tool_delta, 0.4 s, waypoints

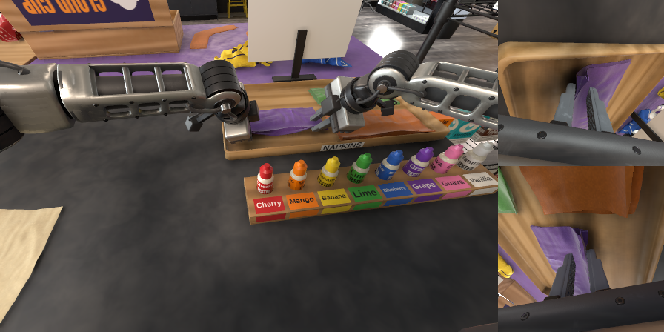R 175 337 454, -33 82 47, 11 53 -84, 18. L -8 336 429, 19 82 54, -11 -53 84, 18. Base. Head -8 48. Camera 367, 0 74 67, 100 0 0

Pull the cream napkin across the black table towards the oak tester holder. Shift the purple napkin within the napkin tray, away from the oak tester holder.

R497501493 L499500494498500500503 E499499
